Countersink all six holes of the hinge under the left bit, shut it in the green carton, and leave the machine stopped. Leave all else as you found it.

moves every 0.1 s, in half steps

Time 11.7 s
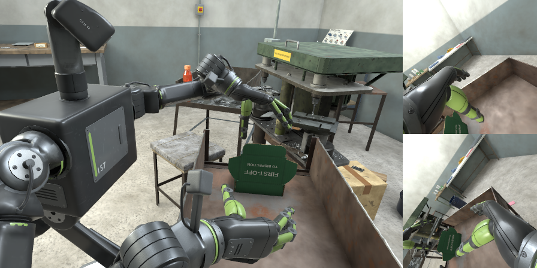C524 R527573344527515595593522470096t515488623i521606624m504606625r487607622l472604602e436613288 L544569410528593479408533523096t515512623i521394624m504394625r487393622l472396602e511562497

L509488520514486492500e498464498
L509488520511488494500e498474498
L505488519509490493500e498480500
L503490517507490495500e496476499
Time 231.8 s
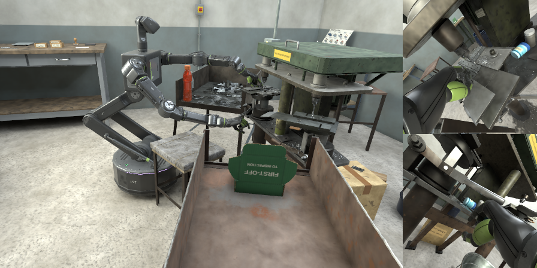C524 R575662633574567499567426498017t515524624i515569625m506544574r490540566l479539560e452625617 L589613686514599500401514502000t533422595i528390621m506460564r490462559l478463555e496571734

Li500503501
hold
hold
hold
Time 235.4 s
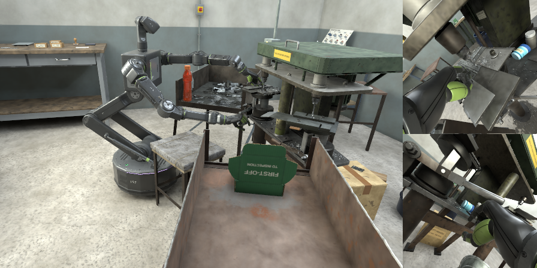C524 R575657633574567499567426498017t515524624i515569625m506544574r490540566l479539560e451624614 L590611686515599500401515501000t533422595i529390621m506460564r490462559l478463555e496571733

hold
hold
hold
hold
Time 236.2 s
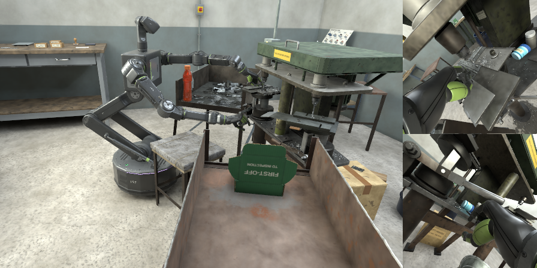C524 R575657633574567499567426498017t515524624i515569625m506544574r490540566l479539560e451624614 L590612686515599500401515501000t533422595i529390621m506460564r490462559l478463555e496571733

hold
hold
Li500502501
Li500503501
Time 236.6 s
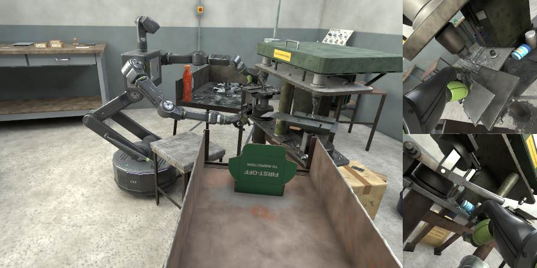C524 R575657633574567499567426498017t515524624i515569625m506544574r490540566l479539560e451624614 L590611686515599500401515501000t533422595i529390622m506460564r490462559l478463555e496571733

hold
hold
Li500501500
hold
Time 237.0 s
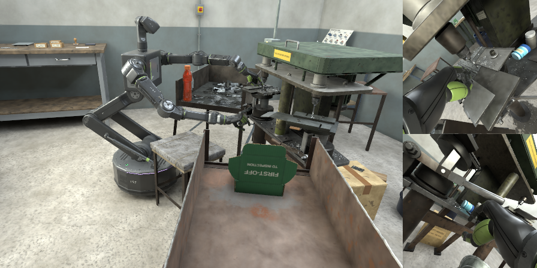C524 R575657633574567499567426498017t515524624i515569625m506544574r490540566l479539560e451624614 L590611686515599500401515501000t533422595i529390622m506460564r490462559l478463555e496571733

hold
hold
L491502503i500502501
L492500501
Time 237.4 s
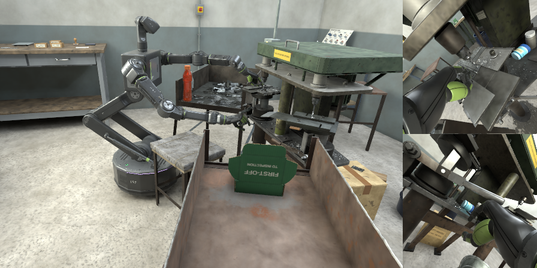C524 R575657633574567499567426498017t515524624i515569625m506544574r490540566l479539560e451624614 L590612685515599500401515502000t533422595i528389621m506460564r490462559l478463555e496571733

hold
Li500503501
hold
Li501503501
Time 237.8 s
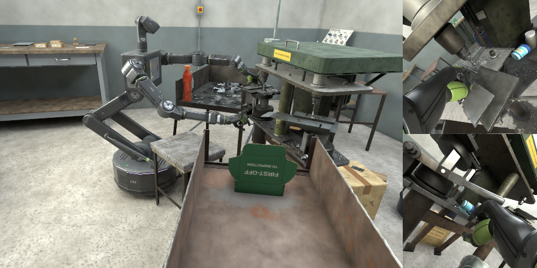C524 R575657633574567499567426498017t515524624i515569625m506544574r490540566l479539560e451624614 L590612685515599500401515501000t533422595i528389621m506460564r490462559l478463555e495571732

hold
Li501504501
hold
hold
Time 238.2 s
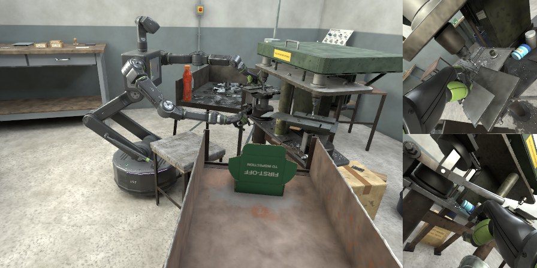C524 R575657633574567499567426498017t515524624i515569625m506544574r490540566l479539560e451624614 L590612685515599500401515501000t533422595i529390621m506460564r490462559l478463555e495571732

hold
hold
hold
hold
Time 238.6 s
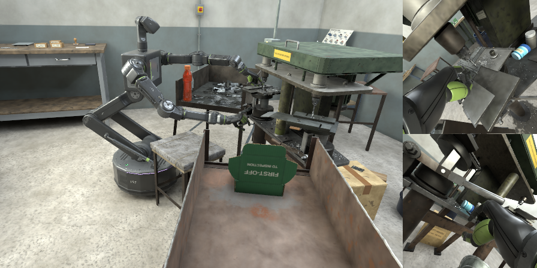C524 R575657633574567499567426498017t515524624i515569625m506544574r490540566l479539560e451624614 L590612685515599500401515501000t533422595i529390621m506460564r490462559l478463555e495571732

hold
Li500504502
hold
hold
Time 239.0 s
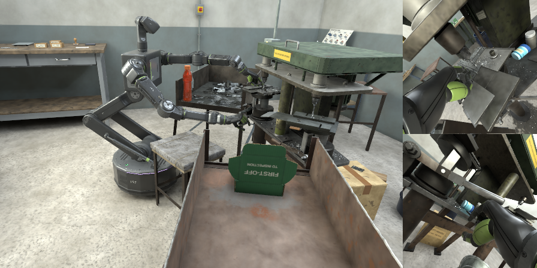C524 R575657633574567499567426498017t515524624i515569625m506544574r490540566l479539560e451624614 L590611685515599500401515501000t533422595i529390621m506460564r490462559l478463555e495571732

hold
hold
hold
hold
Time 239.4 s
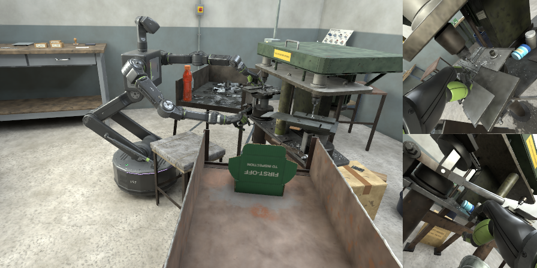C524 R575657633574567499567426498017t515524624i515569625m506544574r490540566l479539560e451624614 L590611685515599500401515501000t533422595i529390621m506460564r490462559l478463555e495571732

hold
hold
hold
hold
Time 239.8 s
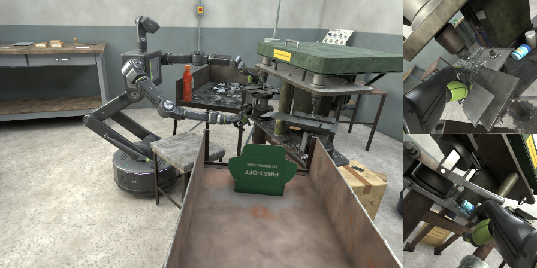C524 R575657633574567499567426498017t515524624i515569625m506544574r490540566l479539560e451624614 L590611685515599500401515501000t533422595i529390621m506460564r490462559l478463555e495571732

hold
Li500505501
hold
hold
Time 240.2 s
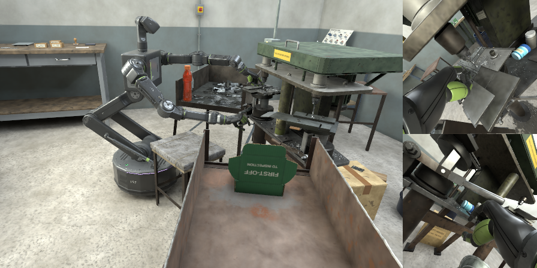C524 R575657633574567499567426498017t515524624i515569625m506544574r490540566l479539560e451624614 L590612685515599500401515501000t533422595i529390621m506460564r490462559l478463555e495571732

hold
hold
Li500505502
hold
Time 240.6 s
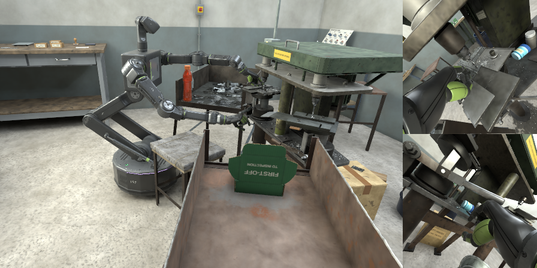C524 R575657633574567499567426498017t515524624i515569625m506544574r490540566l479539560e451624614 L590612685515599500401515501000t533422595i529390621m506460564r490462559l478463555e495571732

hold
hold
hold
hold
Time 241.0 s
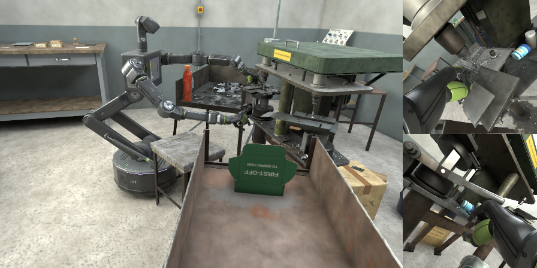C524 R575657633574567499567426498017t515524624i515569625m506544574r490540566l479539560e451624614 L590612685515599500401515501000t533422595i529390621m506460564r490462559l478463555e495571732

hold
hold
L487502502
hold
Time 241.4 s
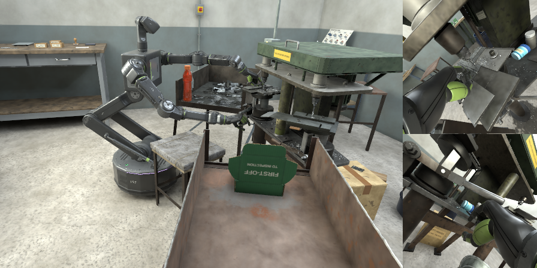C524 R575657633574567499567426498017t515524624i515569625m506544574r490540566l479539560e451624614 L590612685515599500401515501000t533422595i529390621m506460564r490462559l478463555e495571732

Li500505502
L489500502
R500470500
R500464500 L489498502
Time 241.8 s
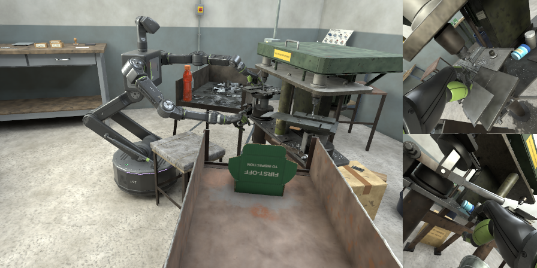C524 R575657633574567499567426498017t515524624i515569625m506544574r490540566l479539560e451624614 L590611685515599500401515501000t533422595i529390621m506460564r490462559l478463555e495571733

R502460500 L489496504
R502458498 L489496504
R502458498e511474482 L489496504i500506503
R502458498 L489496502
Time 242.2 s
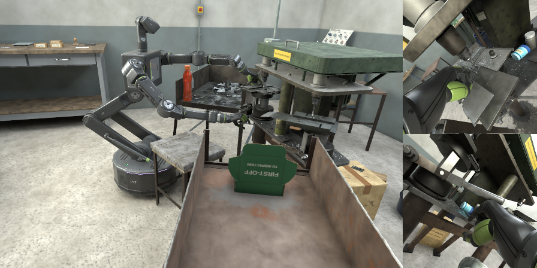C524 R575654633575567499567425499017t515524624i515569625m506544574r490540566l479539560e451623613 L589610685515599500401515501000t533422595i529390622m506460564r490462559l478463555e496570733

R500458498
R500460498 Li500507502
Li500508502
R502468498 Li500507502
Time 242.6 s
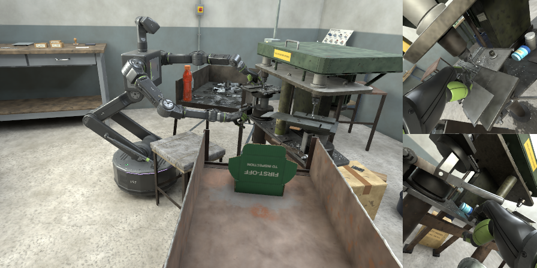C524 R575653633574567498567425499017t515524624i515569625m506544574r490540566l479539560e451622611 L590610685515599500401515501000t533422595i528391622m506460564r490462559l478463555e495570733

R502468498 Li501504501
L489502504i501504501
hold
Ri500499500 Li501503501
